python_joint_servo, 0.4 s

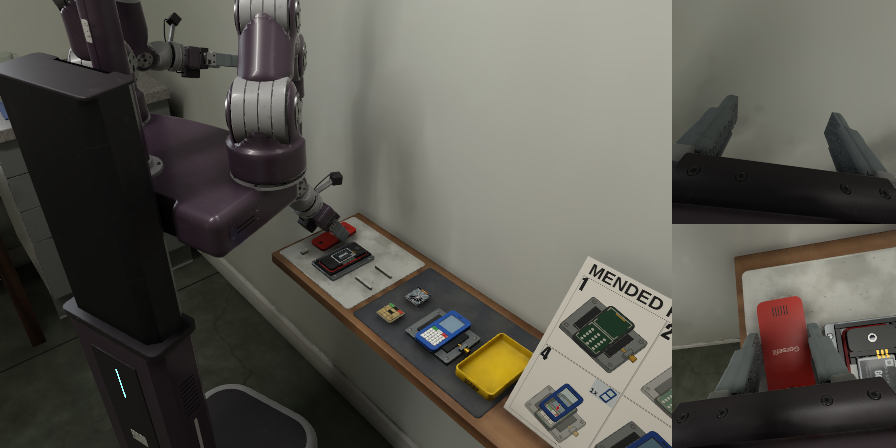R joints -29 41 78 73 -142 45 11, 365 -131 25, 56 -18 -81, -29 -96 2, 49. L joints 35 -4 64 106 -59 -65 -152, 461 256 350, 90 -33 -29, -25 -93 26, 94. Torso joints 844. Base. Camera -582 -720 821, 70 43 -57, 52 -85 0
right.servo_j([-0.501, 0.711, 1.357, 1.281, -2.487, 0.781, 0.191])
right.gripper.move(0.049)
left.servo_j([0.608, -0.063, 1.117, 1.849, -1.031, -1.143, -2.656])
left.gripper.move(0.094)
torso.move(0.844)
base.move(0.000, 0.000, 0.000)

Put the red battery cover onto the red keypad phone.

right.servo_j([-0.501, 0.667, 1.360, 1.319, -2.484, 0.777, 0.187])
right.gripper.move(0.043)
